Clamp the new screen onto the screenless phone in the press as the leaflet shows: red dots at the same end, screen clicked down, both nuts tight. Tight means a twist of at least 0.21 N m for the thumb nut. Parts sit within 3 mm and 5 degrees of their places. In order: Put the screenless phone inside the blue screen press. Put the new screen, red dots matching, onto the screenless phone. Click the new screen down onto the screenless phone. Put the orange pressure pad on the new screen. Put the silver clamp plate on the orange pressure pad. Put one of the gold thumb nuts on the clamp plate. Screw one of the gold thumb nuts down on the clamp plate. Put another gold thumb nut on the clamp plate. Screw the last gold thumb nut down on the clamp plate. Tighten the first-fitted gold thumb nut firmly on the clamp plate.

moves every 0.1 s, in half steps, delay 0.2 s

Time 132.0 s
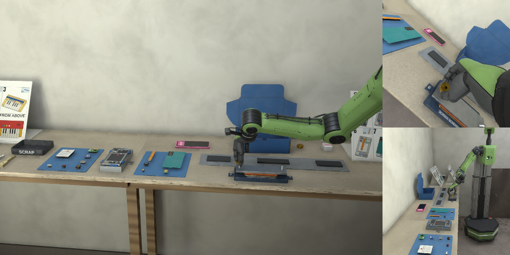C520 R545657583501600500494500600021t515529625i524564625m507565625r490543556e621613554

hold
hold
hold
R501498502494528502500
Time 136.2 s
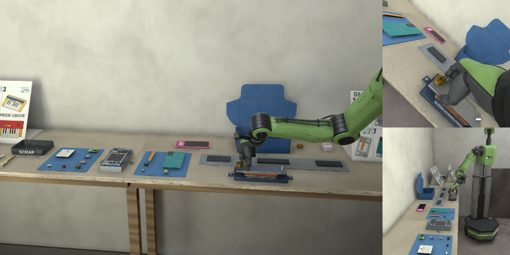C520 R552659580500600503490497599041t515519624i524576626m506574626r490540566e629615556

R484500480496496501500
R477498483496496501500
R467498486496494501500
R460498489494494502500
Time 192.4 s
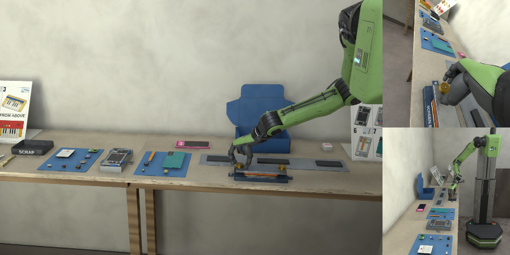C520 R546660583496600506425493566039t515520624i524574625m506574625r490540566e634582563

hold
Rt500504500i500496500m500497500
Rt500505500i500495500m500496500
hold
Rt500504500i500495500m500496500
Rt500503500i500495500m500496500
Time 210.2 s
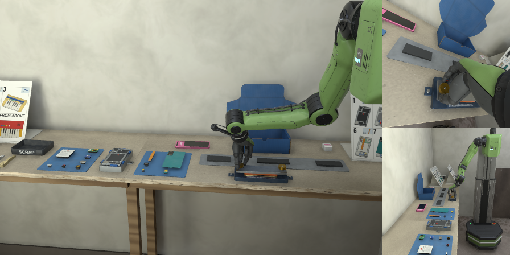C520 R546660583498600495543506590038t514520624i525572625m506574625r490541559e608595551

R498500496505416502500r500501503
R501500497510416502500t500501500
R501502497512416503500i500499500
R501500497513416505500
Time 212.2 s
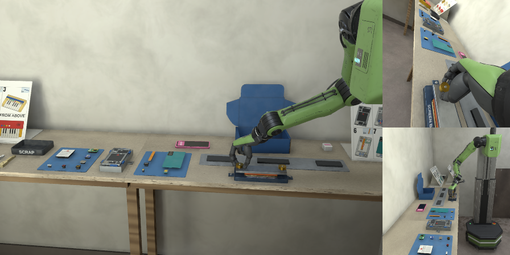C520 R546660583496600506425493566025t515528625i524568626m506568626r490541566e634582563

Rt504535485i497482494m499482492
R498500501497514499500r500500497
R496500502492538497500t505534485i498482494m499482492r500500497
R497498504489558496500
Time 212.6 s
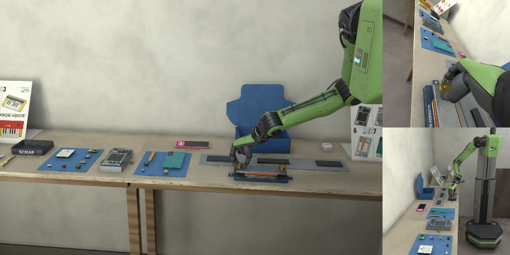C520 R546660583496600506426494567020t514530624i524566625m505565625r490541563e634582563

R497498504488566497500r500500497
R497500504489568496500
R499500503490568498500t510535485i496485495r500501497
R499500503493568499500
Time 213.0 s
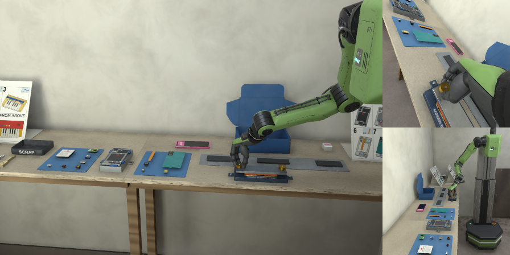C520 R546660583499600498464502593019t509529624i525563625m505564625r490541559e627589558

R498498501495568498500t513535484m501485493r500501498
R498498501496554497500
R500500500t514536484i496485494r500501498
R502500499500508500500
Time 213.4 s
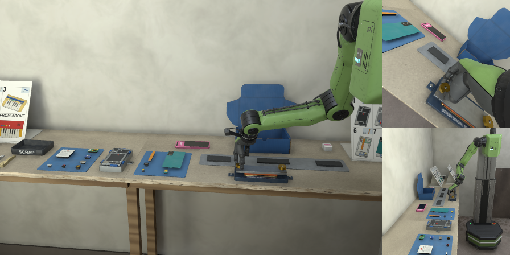C520 R545660583498600494508506599018t509530624i525563625m505564625r490542557e617593554

hold
hold
R501500502499526498500t513535484r500501500
R503500501499550498500
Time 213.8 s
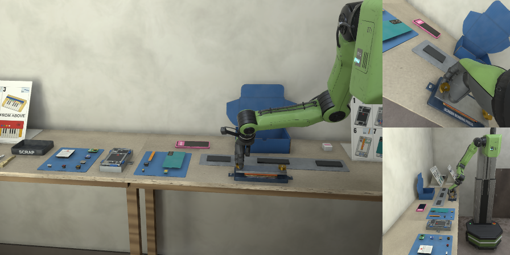C520 R545660583498600494511507599019t510530624i525563625m505564625r490543556e616593553

R502500499499540498500
Rt514535483
R502500499500504500500
hold
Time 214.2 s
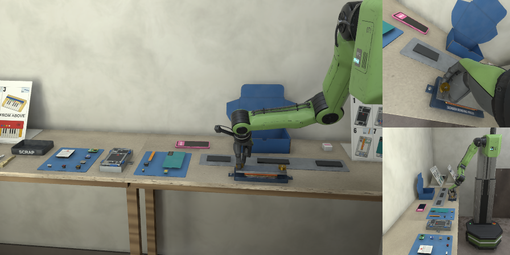C520 R545660583497600494534507594019t511530624i525563625m505564625r490543556e611595552

hold
R501500502501524497500
R501500502503548496500
R500500500505560496500
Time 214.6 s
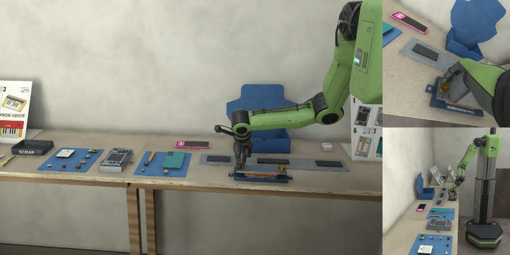C520 R545660583497600494536507593019t514530624i525564625m505564625r490543556e611595551

R502500499505560496500
R502500499506560495500
R501500497508556494500
R503500496506538495500t513534484i496484494m500481492
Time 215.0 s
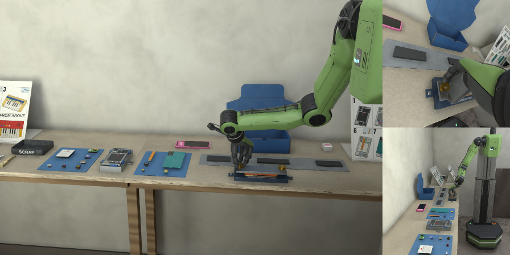C520 R545660583498600499573502568019t513530623i525563625m505565625r490543556e598595548

hold
hold
Rt512526490i497487496m499484494
R503500501500500500500t503510498i499495499m499496499
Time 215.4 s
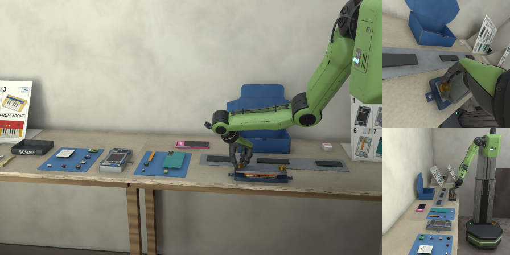C520 R545660583500600502583499556019t513530623i525564625m506565625r490543556e593595547

R499502503500498500500t497500500i501500500m500503501
R499502503498492501500t497499499i500501499m500505500
R500500504495468504500t499498499i500503499m500506500
R502500504492440506500t500497500i500504500m500505500
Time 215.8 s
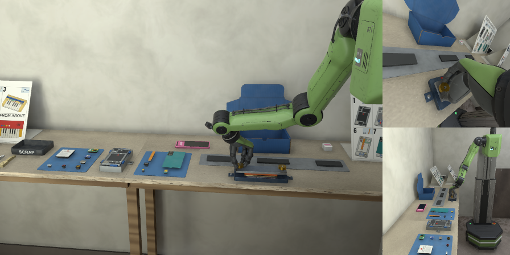C520 R545660583500600501582499557022t512528624i525566626m506565626r490543556e593595547

R503500501492422506500t502492500i499508500m500506500r500498504
R502500499494416505500t503492501i499505501r500497506
R500500500497414504500t502495500m500502499r500498507
R497502499499414503500t501499501r500499506
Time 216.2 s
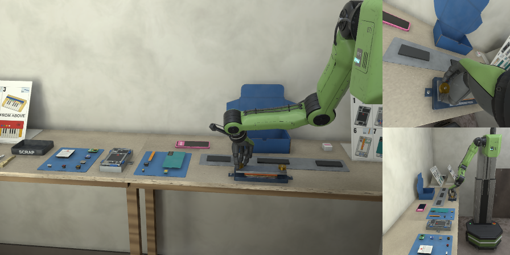C520 R546660584497600495543506590037t513521624i525573625m506573626r490542559e608595551

R497502499504414503500r500500504
R499500498507416501500r500500503
R501500497510416502500r500500502
R500500496512416503500
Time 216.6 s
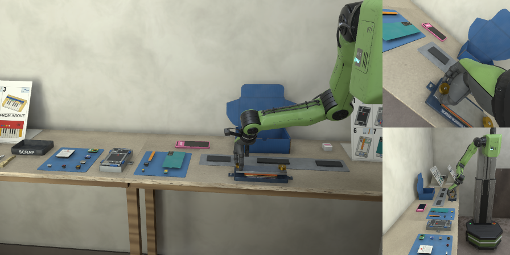C520 R546660584499600495491505599038t514520625i524573626m506573625r490541565e619592555

R502500495513418505500
R503502496514424507500
R501500497509450505500
R502500499504480503500t500501500
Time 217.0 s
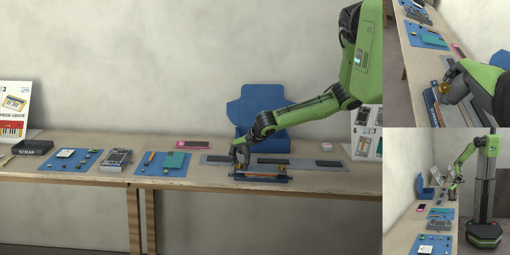C520 R546660583498600503436496577038t514520625i524573626m506573625r490541566e631585561

hold
hold
Rt500505500i500495500m501497501
Rt500506500i500494500m501496501
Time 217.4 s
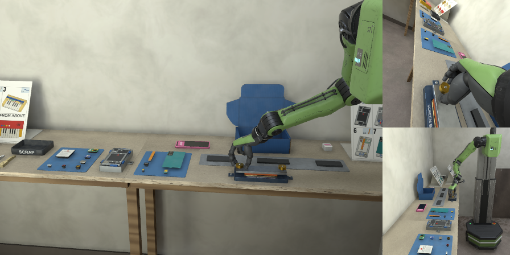C520 R546660583496600506425493565037t515521625i524573626m506573625r490541566e634582563

Ri500494500m500496501
Rt500506500m500494500
Rt500505500i499499500m500494500
Rt500505499i499499499m500496499
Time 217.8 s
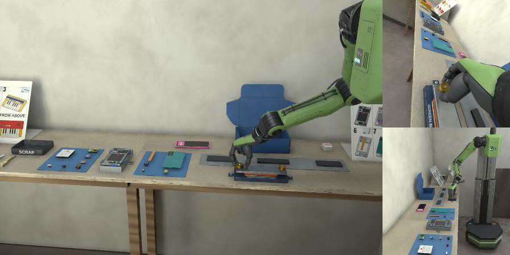C520 R546660583496600506425493566027t515526625i524568626m506569626r490541566e634582563

Rt500506499m500499499
Rt500508498i499493499m500494498r500500499
Rt502521493i499487497m499488495r500500497
Rt503532486i498480494m499481492
R498500501500504500500r500500497
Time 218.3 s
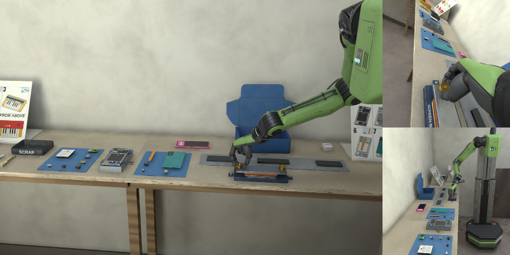C520 R546660583496600506425493566023t515529625i524568626m506567626r490541566e634582563

R496500502495526498500t502525491i497486496m500488496r500500497
R496500502489552496500m500488495
R496500502489564496500t504527490r500500497
R497500504489566496500t507530487i497485495m499486494r500500497
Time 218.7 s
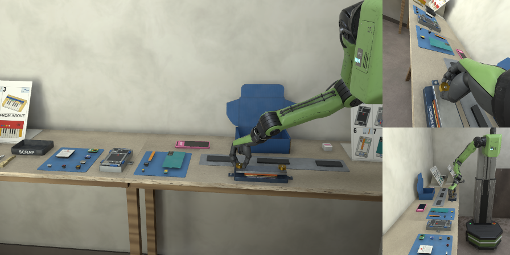C520 R546660583498600502438497578020t512530624i524565625m506565625r490541561e632585561

R499500503490568498500t510534485i497484494m499484493
R499500503490568498500t513535484r500501497
R501500502492568497500t515535484m499483492
R500498500495564498500t518535485
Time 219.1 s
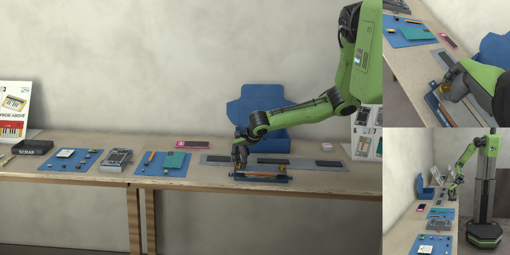C520 R545660583499600496481504598018t505531623i524563625m506565625r490541558e623591556

R499498498497542499500t520534484i497484494m500485493r500501499
Ri497482494m500490496
hold
R486498498t519530486i496481493m500493498r500501499
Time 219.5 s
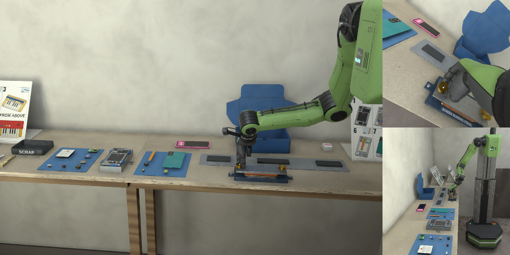C520 R547660583498600494512506599010t506536622i524564625m506558622r490542556e618593554

Rt515522491i497484495m500497499
Rt505507498i499494498m500501500r499500500
R484498499499496503500t500499500i501500500m500502500r500499501
R484500499499494503500t500498500i500502500m500504500
R484498499501488502500t501497500i500503500m500505501
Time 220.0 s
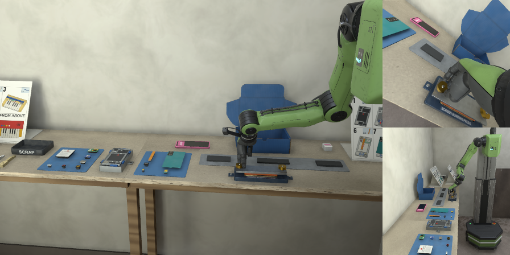C520 R547660583498600494512506599009t506536622i524565625m505555622r490543556e617593554

R487498500503462501500t501496500i500504500m500506501
R487500502505432502500t505487502i500510500m501515503r500499504
R487500500508414503500t507487502i499510500m501519503r500499505
R492500497512408503500t507491502i499506500m502519503r500499505
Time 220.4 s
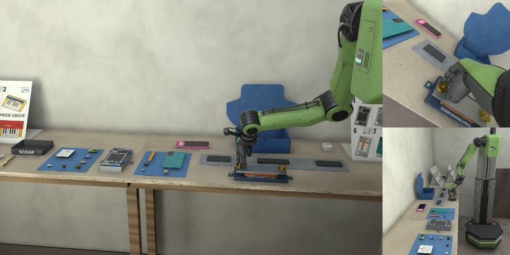C520 R547660583500600495495505600017t506532622i525569625m504558621r490542557e622591556

R500500496513410505500t505496501i499498500m501506501r500499506
R505498496514416507500i500496500m501499501
R505498496510446506500m500496500
R502500499504478503500m500497500
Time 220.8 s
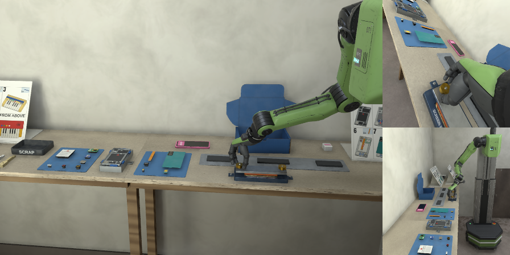C520 R545660583499600502443498582041t514521624i524576625m506578625r490541562e630586560

Rr500500501
hold
Rt501504500i500496500m500496500
Rt501505500i500495500m500495500
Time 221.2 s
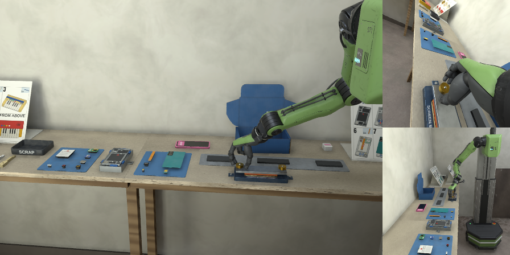C520 R546660583495600506425493566038t514520624i524573625m506573625r490540566e634582563

hold
Rt500504500i500495500m500495500
Rt500504500i500495500m500495500
Rt500504500i500498500m500495500
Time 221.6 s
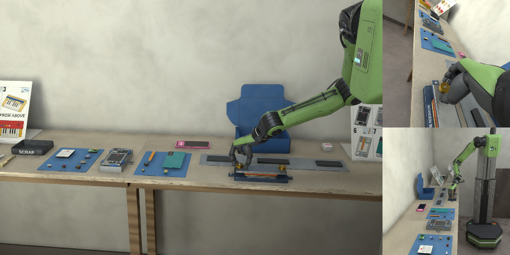C520 R546660583495600505425493566030t515523624i524569625m506569625r490540566e634582563

Rt500505500i500501500m500501500
Rt500505500m500501500
Rt500505499i499496499m500496499
Rt502518494i498488497m499488496r500500498
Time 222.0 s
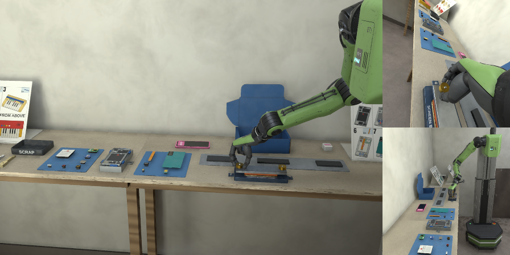C520 R546660583495600505425493566025t515527625i524568626m506567626r490540566e634582563

Rt503530487i498482494m499482492r500500497
Rt504534485i498481494m499481492
R500500500500504500500t504534485i498481494r500500497
R498498501496522497500r500500497
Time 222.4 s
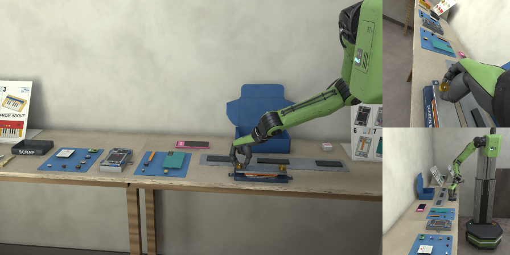C520 R546660583496600505425493566020t515529624i524566625m506563625r490540564e634582563

R496500502491544495500
R496500500489556496500r500500497
R498500501489558496500
R498500501492558497500t509534484i496484494r500501497
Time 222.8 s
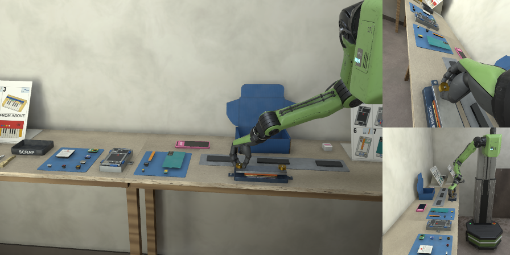C520 R546660583498600502441497580018t512530624i525564625m505562625r490540561e630586560

R500500500492556497500t512535484
R502500499495536498500
Rt517534485i496487495m500483492r500501498
R501498497
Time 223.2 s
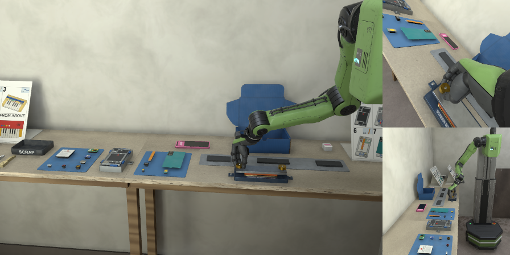C520 R545660583499600497472503596017t506530623i525561625m506563625r490541558e625590557

Rt518534485i496485494r500501499
Rt513526490i497487495m499488494
Rt504509498i499495499m499496499
R496498495500502500500t499499500i500501500m499501500r500499500
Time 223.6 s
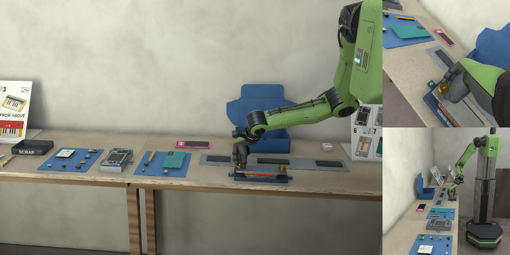C520 R546660584500600496478504597017t508530623i524564625m507562625r490542556e624590557

Rt499498500i500502500m500503500
Rt500497500i500503500m500503500
Rt501497500i500504500m500504500
R499500498t505488500i500512500m500512500r500499505
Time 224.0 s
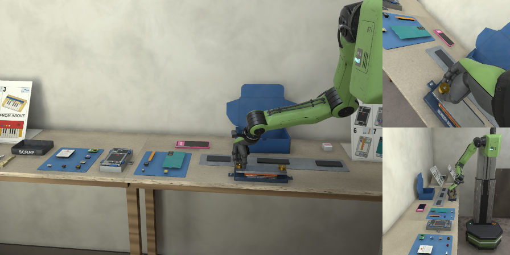C520 R546660584499600496478504598023t506528623i525566625m506565625r490541556e624590557

Rt507489501i499509500m500513500r500500507
Rt506492501i499506500m500508500r500500507
Rt504498501m500501500r500500505
R502498499r500499503
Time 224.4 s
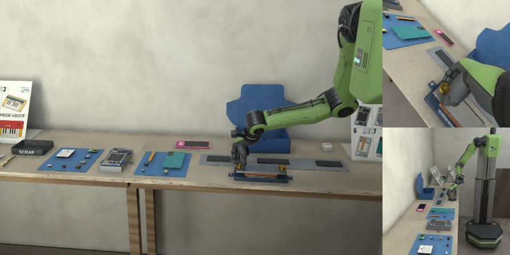C520 R545660583499600496478504598044t512518624i524576625m506577625r490541561e623590556

R500486500501500497500
R499468498505500496500r500500501
R496448495506500495500
R494434492508500494500
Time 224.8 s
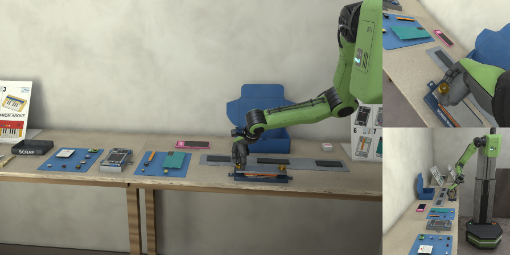C520 R546657583501600497479503598044t514517625i524576625m506576625r490540565e623590557

R491420486508500494500
R490412485510502493500
R489408485508502489500
R489416485507500488500
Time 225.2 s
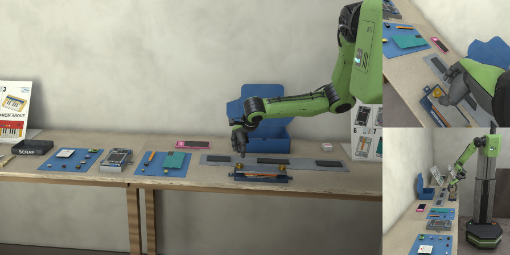C520 R544641581505600504479497598044t514517625i524576625m506576625r490540566e622587561

R493446490505500491500
R498480496
hold
hold
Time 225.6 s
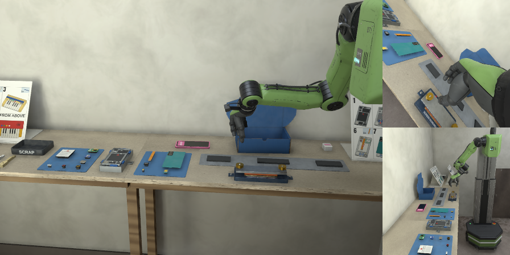C520 R543629579511599507479495598044t514517625i524576625m506576625r490540566e617586562

hold
hold
hold
hold
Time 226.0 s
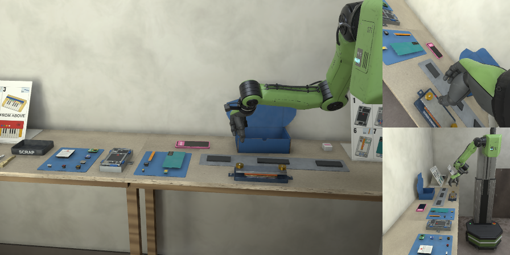C520 R543629579511599507479495598044t514517625i524576625m506576625r490540566e617586562

hold
hold
hold
hold
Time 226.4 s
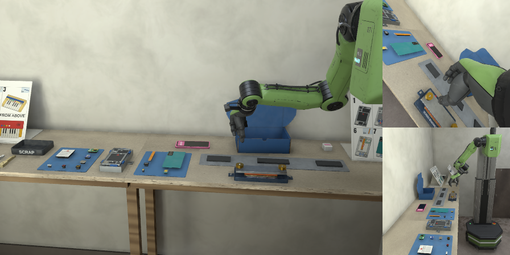C520 R543629579511599507479495598044t514517625i524576625m506576625r490540566e617586562

hold
